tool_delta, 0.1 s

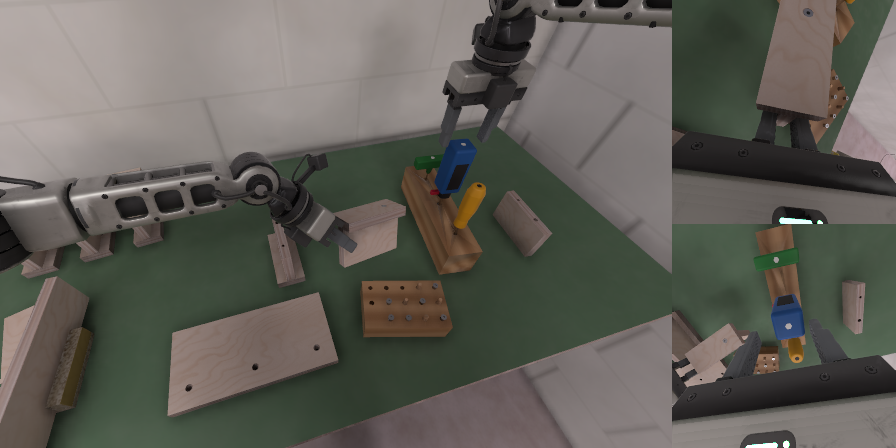R 228 289 446, 0 100 3, 98 -1 19, 64. L 18 426 313, 63 78 4, 53 -39 -75, 17. Base. Head 0 50. Camera 535, 0 77 64, 100 0 0

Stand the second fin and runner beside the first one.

R489478466497509488500 L502503486491492485483 B500500500 E501500
